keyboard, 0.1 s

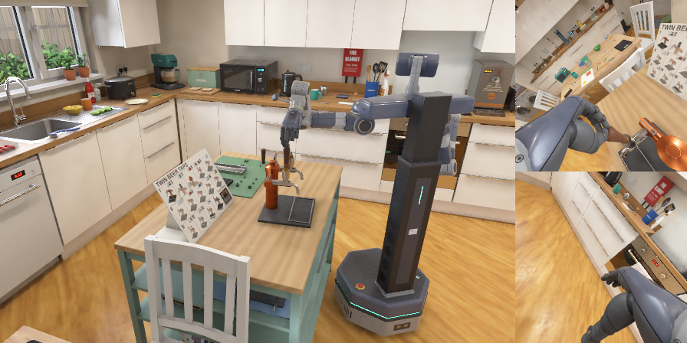R 1067 765 2050, 0 100 0, -21 0 98, 96, tips 15 -12 123, 21 106 124, 4 106 125, -13 107 122, -28 104 102. L 119 506 1376, -1 100 0, 38 0 93, 0, tips 16 -43 122, 23 -54 124, 6 -54 123, -10 -41 65, -21 -39 59. Base. Camera 877, 0 42 91, 100 0 0

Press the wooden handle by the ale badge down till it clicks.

L> f3 thumb 0 -3 -1 index 0 1 0 middle 0 1 0 ring 0 0 -1
